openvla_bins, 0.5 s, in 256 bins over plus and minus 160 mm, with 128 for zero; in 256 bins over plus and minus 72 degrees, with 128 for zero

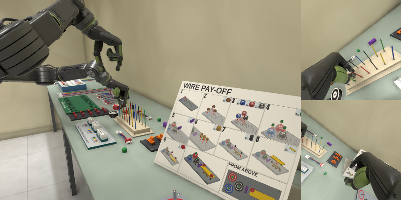R -131 -107 844, 6 97 25, 90 -16 40, 20, tips 15 22 124, 15 71 125, 7 44 74, -10 40 66, -21 40 59. L -131 23 1248, 13 96 26, -89 23 -39, 0, tips 15 -37 125, 17 -51 126, 6 -44 71, -10 -40 63, -21 -39 57. Base. Camera 424, -5 -97 -24

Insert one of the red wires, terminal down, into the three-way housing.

128 128 128 128 128 128 53 128 128 128 128 128 128 128 128 128 128 128 128 128 128 128 112 95 122 128 128 128 1 128 128 128 128 128 128 128 128 128 128 128 128 128 128 128 128 128 128
